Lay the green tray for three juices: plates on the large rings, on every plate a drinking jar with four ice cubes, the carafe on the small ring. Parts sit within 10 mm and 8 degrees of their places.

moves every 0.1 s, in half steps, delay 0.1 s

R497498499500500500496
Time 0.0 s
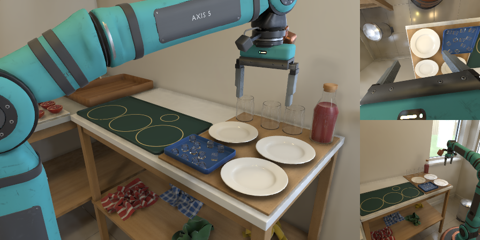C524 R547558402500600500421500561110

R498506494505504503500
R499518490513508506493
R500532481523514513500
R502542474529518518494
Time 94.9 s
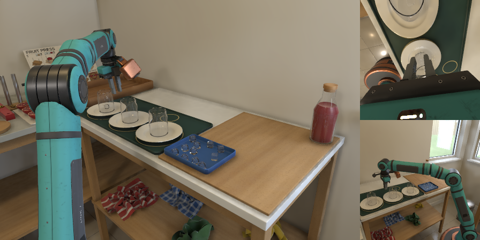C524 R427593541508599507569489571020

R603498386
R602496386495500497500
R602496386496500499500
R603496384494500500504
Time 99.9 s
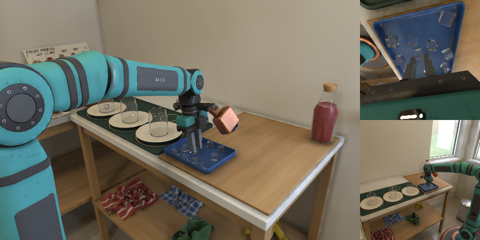C524 R509618452509599491567500574021

R423412542503472503500
R399418559504464505500
R387424571504460505500
R383434579504458505500
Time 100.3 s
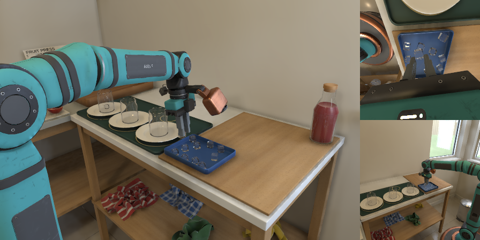C524 R498604458509599494556500583021

R383440585506456506500
R385448591506456506500
R385452597506456506500
R388460602504456507500
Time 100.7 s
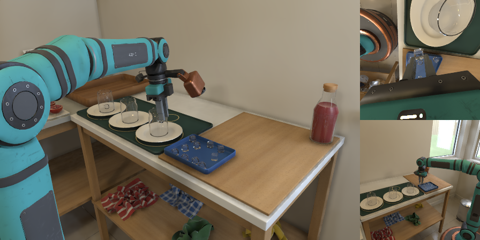C524 R480595472508600498535499594021

R390468608504456507500
R393476611504456507500
R395480617506456506500
R398486620506456506500
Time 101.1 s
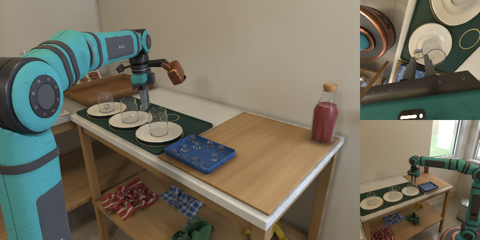C524 R463590489505600502512498599021

R402492623506456504500
R404496624506458504500
R404498624506458504500
R406498624504458507500
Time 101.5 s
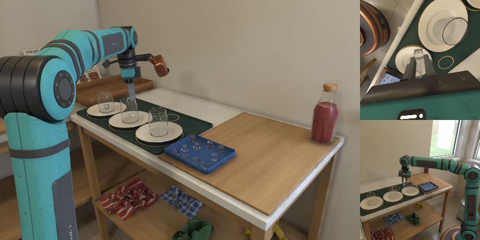C524 R447589508502600505488495599021

R407500626504458507500
R407500626504458507500
R407500626506458506500
R406498624506458506500
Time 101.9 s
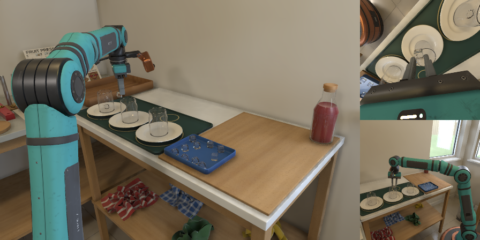C524 R433589528498600507466493594021

R406498624506458506500
R406498624506458504500
R408500623506460504500
R413502613504462505500
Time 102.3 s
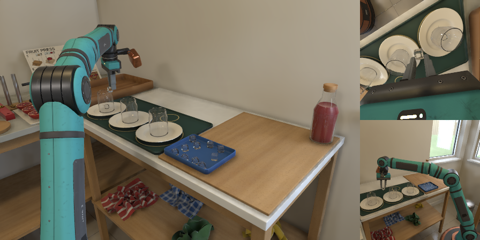C524 R418589548494599508445490583021

R423506599504466505500
R442510574504474505500
R461514549503482503500
R479512526
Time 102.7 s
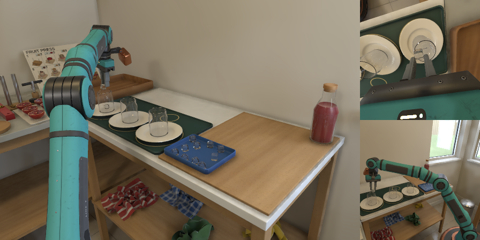C524 R406590564490599508432487572021

R491508511
hold
hold
hold
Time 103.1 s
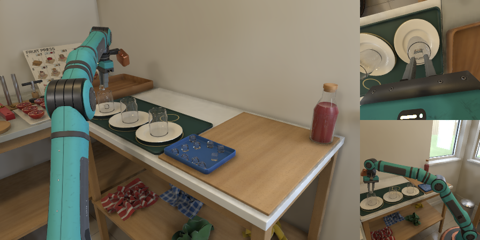C524 R404592566489599509430486570021

hold
hold
hold
R503496495
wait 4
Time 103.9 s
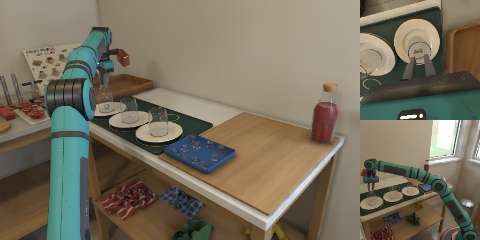C524 R405592566489599509430486570021

R497516499
R495536497
R491556499
R489564497
R491566499
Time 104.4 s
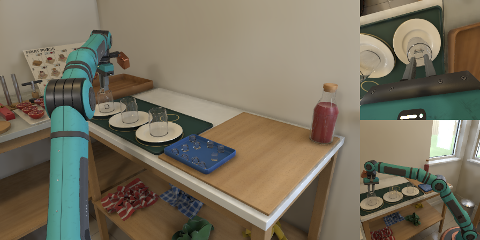C524 R404597566489599508430486570021

R493566498
R494566500
R494562500
R494552502504500499500
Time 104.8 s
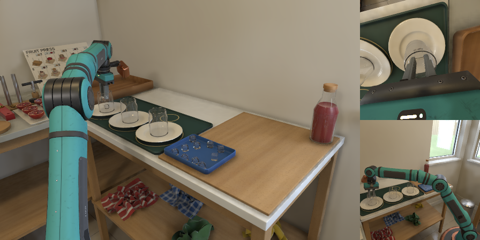C524 R403608567489599508430486570021

R497540503505500496500
R501524504508502493500
R503510503508502493500
R500502500502500499500
